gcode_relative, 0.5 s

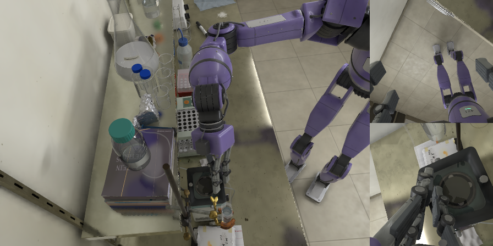R 732 -172 1070, 38 42 -83, 23 -91 -35, 7. L 476 110 1303, 0 0 -100, 0 -100 0, 128. Camera 961 14 1787, -36 -45 -82, -67 74 -11

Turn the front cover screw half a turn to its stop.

T1 G91 G1 X-1.7 Y-2.9 Z-0.9 A0.7 B2.3 C-21.7 S0.0
